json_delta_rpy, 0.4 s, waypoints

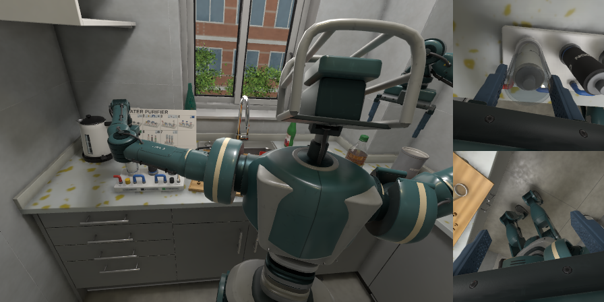R 281 -249 459, 0 0 -100, -48 -88 0, 110. L 307 724 167, 0 0 -100, 22 -98 0, 57. Base. Camera -428 116 686, 85 17 -50, 24 -97 7

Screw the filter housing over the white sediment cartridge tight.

{"right": {"position": {"x": -0.3, "y": 0.6, "z": -0.1}, "rotation": {"roll": 0.0, "pitch": 0.0, "yaw": 0.5}}, "left": {"position": {"x": 0.6, "y": -0.3, "z": -1.5}, "rotation": {"roll": 0.0, "pitch": 0.0, "yaw": -51.0}, "grip": 0.42}, "base": {"forward": -0.2, "left": 0.1, "turn_left": 0.0}}
